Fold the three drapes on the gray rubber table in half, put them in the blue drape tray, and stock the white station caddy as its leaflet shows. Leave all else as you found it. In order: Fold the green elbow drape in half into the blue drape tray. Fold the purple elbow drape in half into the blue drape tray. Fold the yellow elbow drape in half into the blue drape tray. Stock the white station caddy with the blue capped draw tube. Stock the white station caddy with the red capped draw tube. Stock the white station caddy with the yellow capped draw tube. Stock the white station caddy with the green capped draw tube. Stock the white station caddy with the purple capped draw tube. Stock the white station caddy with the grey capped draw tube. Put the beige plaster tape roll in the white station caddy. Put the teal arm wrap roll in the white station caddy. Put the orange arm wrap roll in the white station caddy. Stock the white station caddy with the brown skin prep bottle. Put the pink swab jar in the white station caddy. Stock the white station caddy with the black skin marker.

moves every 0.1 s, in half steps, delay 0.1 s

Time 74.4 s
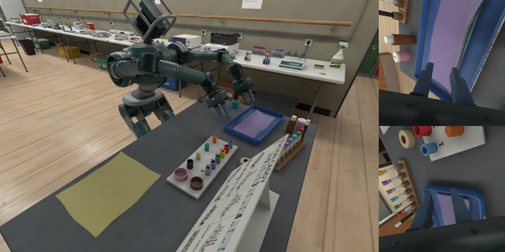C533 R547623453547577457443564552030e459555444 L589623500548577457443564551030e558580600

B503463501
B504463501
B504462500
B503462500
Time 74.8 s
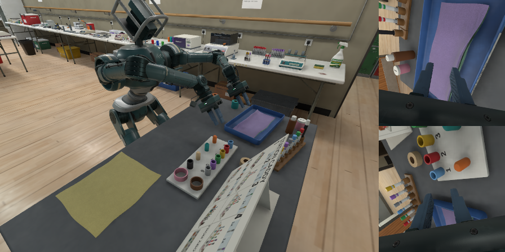C533 R537623440547577457443564552030e449555431 L580623488548577457443564551030e548580587

B503462500
B504463500
B504463500
B503464500
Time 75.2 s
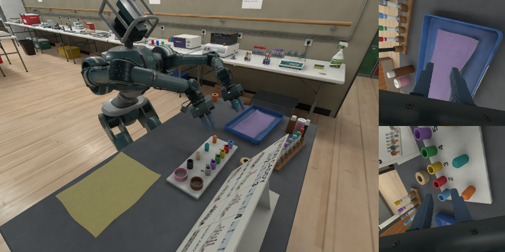C533 R527623427547577457443564552030e439555417 L569623474548577457443564551030e538580573

B503466500
B503467500
B503469500
B503471500
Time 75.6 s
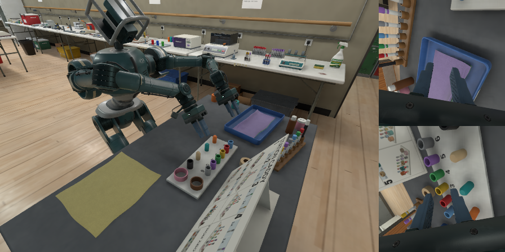C533 R519623416547577457443564552030e430555405 L561623463548577457443564551030e529580561

B502474500
B502477500
B502479500
B502482500
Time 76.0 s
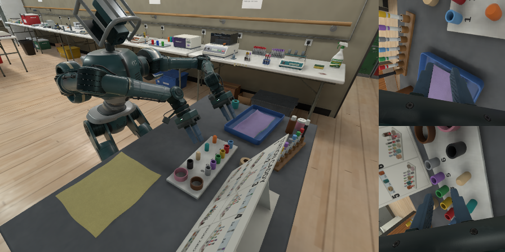C533 R510623405547577457443564552030e423555395 L553623452548577457443564551030e521580551

B501485500
B501488500
B501492500
B501495500
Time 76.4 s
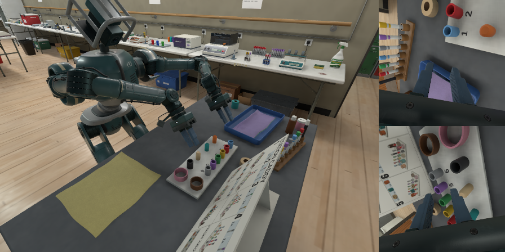C533 R506623399547577457443564552030e418555390 L549623446548577457443564551030e517580546

hold
hold
hold
R496500498500500500503 L496500498500500500503
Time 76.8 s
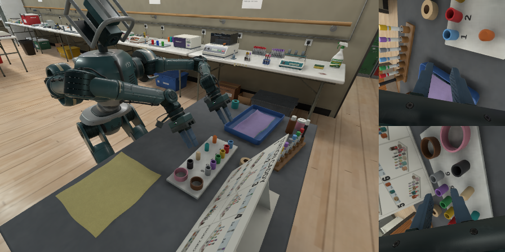C533 R505623398547577457443564552030e418555389 L548623445548577457443564551030e516580544

R490498494502500502504 L488498496502500502505
R480496489 L478498489
R472496485504498504500 L472496485504498504500
R465496481506498506500 L464496483506498506500
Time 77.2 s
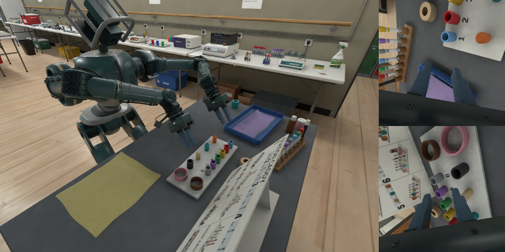C533 R503623397547578458442563552034e416554387 L546623444547577458443563552035e517580543

R459494477506498506505 L455494479506498506504
R453492475506498508500 L449494476506498508500
R449494472506498508500 L443494474506498510500
R445494468508498508500 L439494472508498510500
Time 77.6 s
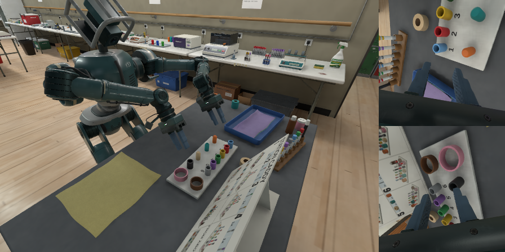C533 R494621392543582462438558554039e407552381 L536621440544582462439558554039e518579536

R439492466508498510504 L435492470508498510505
R437492466508498510500 L433492468508498510500e504486442
R437494466508498510500e466496487 L431494468510498510500e500484440
R437494464508498510500e437494478 L431494470510498510500
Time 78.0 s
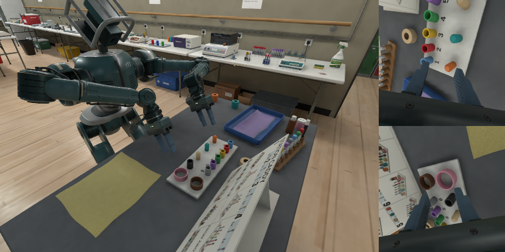C533 R482620386539586467434551556043e395551374 L524620434538586467434551555044e519577525

R435494464510496510504e431500478 L433496470508498510504
R437494466510496510500 L435496470508498510500
R441496468508498510503 L437496470508498510500
R445498470506498510500 L441496472508498508500
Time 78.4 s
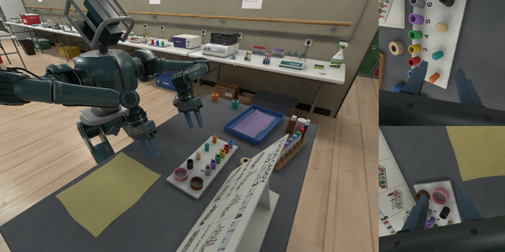C533 R468619378533591474430542557047e380551369 L508619428532591473430542557048e518575511

R449500470506498508500 L443498474506498508503
R451502473506498508500 L445502474506498508500
R449504472506498508500 L447506474506498508500
R449506472506498508500 L445508474506498510500
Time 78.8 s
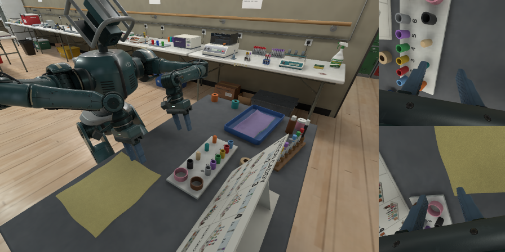C533 R455619371526594480426533558050e369553367 L494619421526594480426533558051e514575499

R447510470508500510503 L443510474508498510500e477498451
R445514468508498510500e458512499 L441514474508498508500
R443516468508498510500e456508501 L439516472506498508503
R443518468506498510500 L439518472506498510500
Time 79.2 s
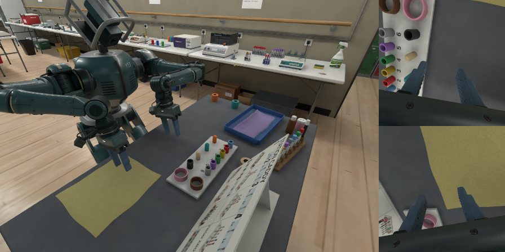C533 R443621365520597485423525558053e358556366 L481621416520597485423525558051e509575488

R443520468506498510500 L439520472508498510504
R443520468506498510500 L439522472508498510500
R445520470506498510503 L441522472506498510500
R447522472506498510500 L443520474506498510500
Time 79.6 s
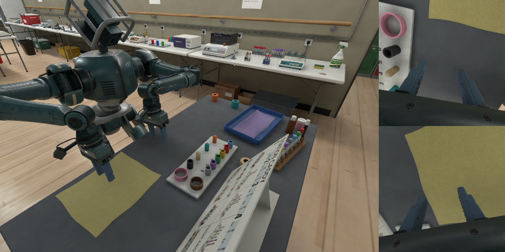C533 R430625358513599490420516558053e349559367 L467625410513599491420515558055e502578477

R449522472506498508500 L445520476506498508500
R451520473506498508500 L449520476504498508503
R455520475506498508500 L453520479504498508500
R461518479506498508500 L457518481504498506500
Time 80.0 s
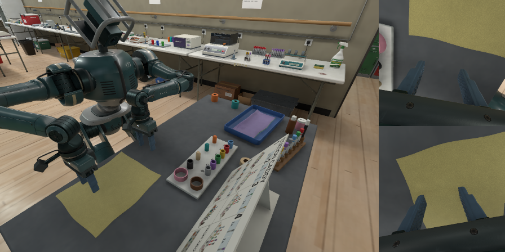C533 R418630352506600495418508557056e342564367 L455630404506600496418508557058e494581469

R465516481504500506500 L462516483504498506500
R470512485502500504503e490500504 L468514485504500506500
R476510487502498504500e490498504 L474512489502500504500
R484506490e492506502 L482508493502500502503
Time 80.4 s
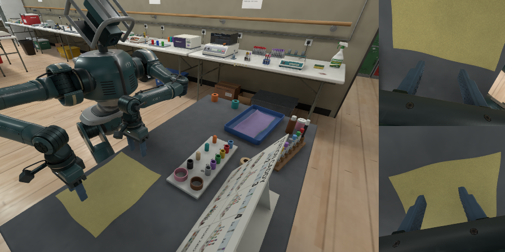C533 R410633348502600499418502557056e338565368 L446633400501600499418501557058e488584464

R490506496502500502500e496510500 L490504494
R496504498
L500502500
hold
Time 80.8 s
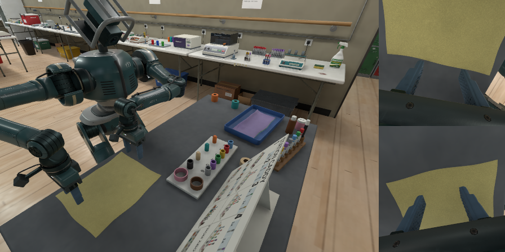C533 R408635347500600500417500556059e337567369 L443634399500600500418500557061e485584462

L500500500
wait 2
R500502500 L500502500
R500508500 L500508500
R500514500 L498516500500498502500
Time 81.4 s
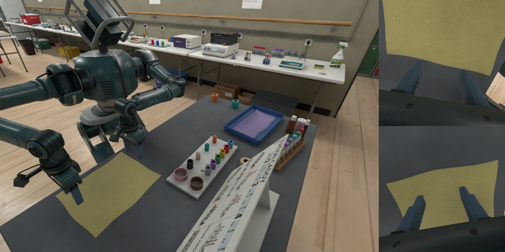C533 R408635347500600500417500556059e337567368 L443635399500600500418500557061e485585462

R500520498 L498520500
R500524498500498500500 L498524502
R500526498 L498526502
R500528498 L498528500500498498500
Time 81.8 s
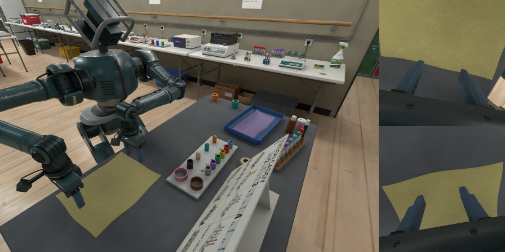C533 R408640346500600500417500556059e338568368 L443640399499600500417500556061e485587462

R502528498 L498530500
R500528498500498500500 L498528500
R500526498 L498526502e500506502
R500522498e502512498 L498522502
